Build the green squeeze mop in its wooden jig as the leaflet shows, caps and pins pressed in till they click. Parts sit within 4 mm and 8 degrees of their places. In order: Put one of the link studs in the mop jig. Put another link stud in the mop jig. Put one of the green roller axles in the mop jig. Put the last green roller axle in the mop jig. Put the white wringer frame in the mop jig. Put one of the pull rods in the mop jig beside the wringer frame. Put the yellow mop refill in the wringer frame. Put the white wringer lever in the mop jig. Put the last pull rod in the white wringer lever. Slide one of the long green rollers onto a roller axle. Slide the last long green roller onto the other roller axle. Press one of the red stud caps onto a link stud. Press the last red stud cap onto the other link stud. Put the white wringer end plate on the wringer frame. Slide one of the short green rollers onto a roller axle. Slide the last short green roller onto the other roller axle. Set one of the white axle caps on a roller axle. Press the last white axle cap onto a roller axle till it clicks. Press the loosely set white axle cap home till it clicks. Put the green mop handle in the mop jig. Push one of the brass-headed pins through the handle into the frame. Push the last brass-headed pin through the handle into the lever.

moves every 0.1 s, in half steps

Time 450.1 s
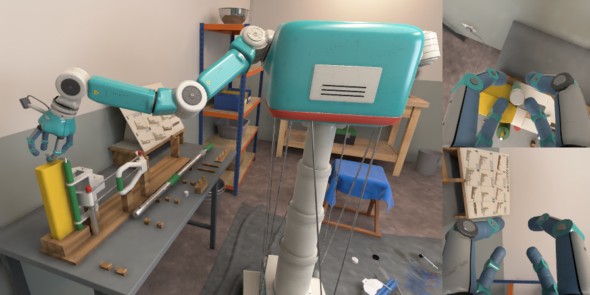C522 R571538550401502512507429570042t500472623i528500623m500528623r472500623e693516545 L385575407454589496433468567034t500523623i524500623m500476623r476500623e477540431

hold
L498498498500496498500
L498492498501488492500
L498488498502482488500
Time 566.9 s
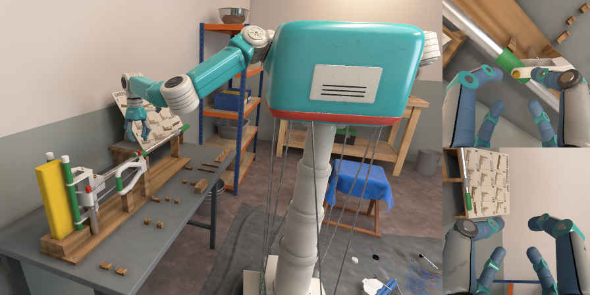C522 R572538550401502512507429570042t500472623i528500623m500528623r472500623e693516544 L423590488501600497595498468053t500534624i533500624m500467623r467500624e471537436

L605502540
L610514541
L610518541500500498500
L607520540
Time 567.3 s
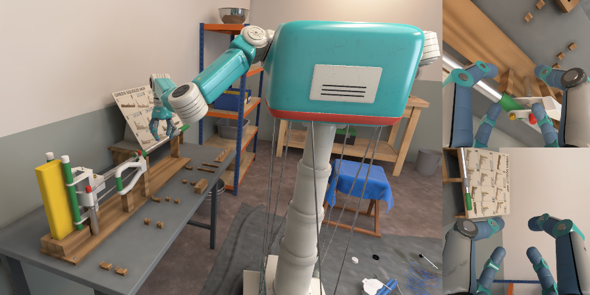C522 R572538550401502512507429570042t500472623i528500623m500528623r472500623e693516544 L446592497501600497595498468060t500536624i537500624m500463623r463500624e478543433

L599518537
L588514532
L576512528e496516522
L563512522500500498500e486506522
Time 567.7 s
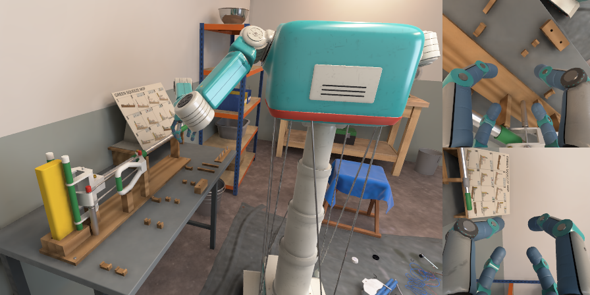C522 R572538550401502512507429570042t500472623i528500623m500528623r472500623e693516544 L466596505501600497595498468060t500536624i537500624m500463623r463500624e481549435

L548508517e490510523
L536506513
L521502506
hold
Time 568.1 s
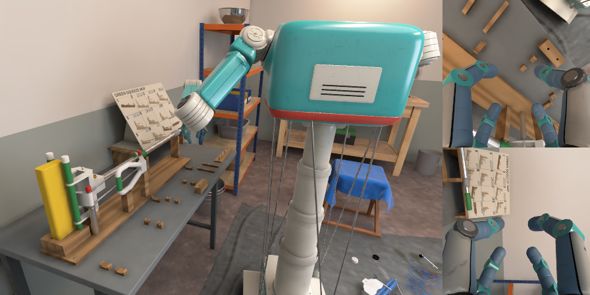C522 R571538550401502512507429570042t500472623i528500623m500528623r472500623e693516544 L474598509501600497595498468060t500536624i537500624m500463623r463500624e481550437

hold
hold
hold
hold
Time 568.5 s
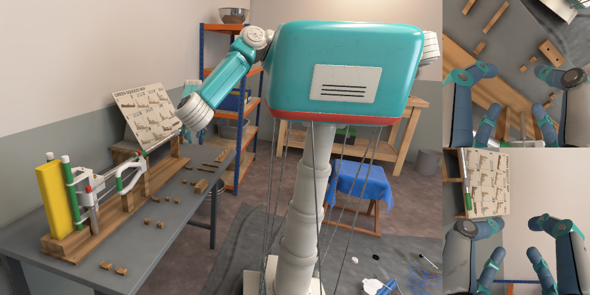C522 R571538550401502512507429570042t500472623i528500623m500528623r472500623e693516544 L474598509501600497595498468060t500536624i537500624m500463623r463500624e481550437

hold
hold
hold
hold
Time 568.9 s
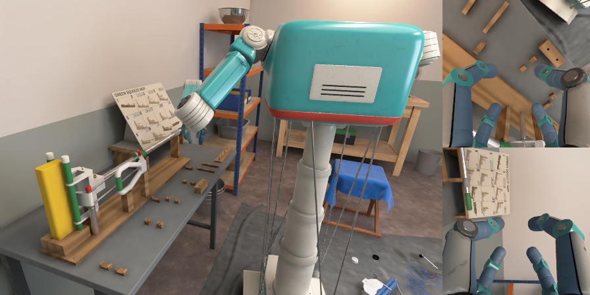C522 R571538550401502512507429570042t500472623i528500623m500528623r472500623e693516544 L474598509502600497595498468060t500536624i537500624m500463623r463500624e481550437

hold
hold
hold
hold
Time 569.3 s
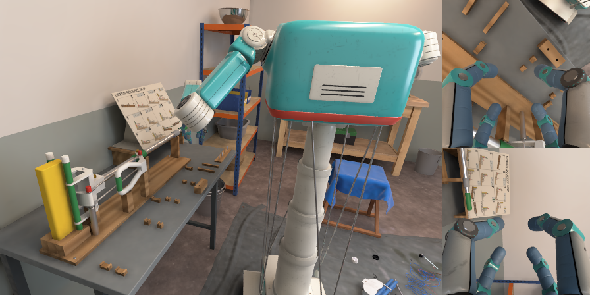C522 R571538550401502512507429570042t500472623i528500623m500528623r472500623e693516544 L474598509502600497595498468060t500536624i537500624m500463623r463500624e481550437

hold
hold
hold
hold
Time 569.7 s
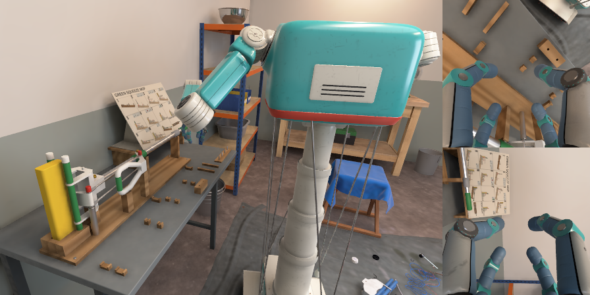C522 R571538550401502512507429570042t500472623i528500623m500528623r472500623e693516544 L474598509502600497595498468060t500536624i537500624m500463623r463500624e481550437

done
